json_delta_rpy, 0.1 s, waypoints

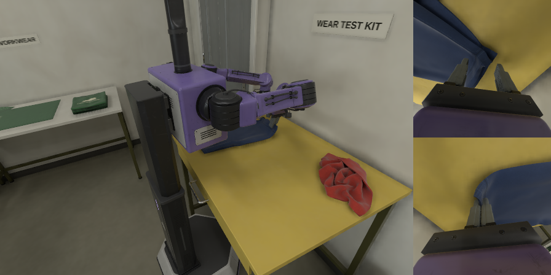R 551 14 894, -6 24 -97, -99 10 9, 6. L 594 133 887, -16 -19 -97, 98 -10 -14, 60. Base. Camera -258 -740 1502, 39 75 -53, 86 -50 -8

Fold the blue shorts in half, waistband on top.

{"right": {"position": {"x": -0.1, "y": 0.7, "z": 0.5}, "rotation": {"roll": 0.2, "pitch": 0.1, "yaw": -0.2}, "grip": 0.05}, "left": {"position": {"x": 7.0, "y": 12.1, "z": 10.0}, "rotation": {"roll": 1.9, "pitch": 1.9, "yaw": -0.5}}, "base": {"forward": -0.1, "left": 0.0, "turn_left": 0.0}}
